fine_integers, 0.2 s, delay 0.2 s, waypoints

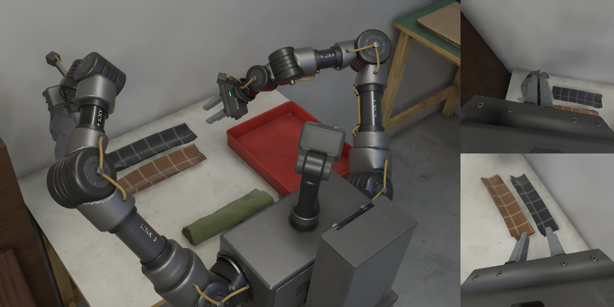R 553 -107 148, 51 49 -71, 86 -37 36, 35. L 643 288 312, 69 4 -72, -4 -100 -9, 3. Base. Camera -474 658 1212, 56 -46 -69, -61 -79 3
55301,-10687,14808,-22490,-17058,-11618,3492,64260,28816,31162,-28513,1042,-11351,250,0,0,0

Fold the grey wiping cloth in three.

55293,-10689,14863,-22510,-17097,-11525,3492,62420,26446,36162,-28552,1023,-11410,448,98,-1,-3
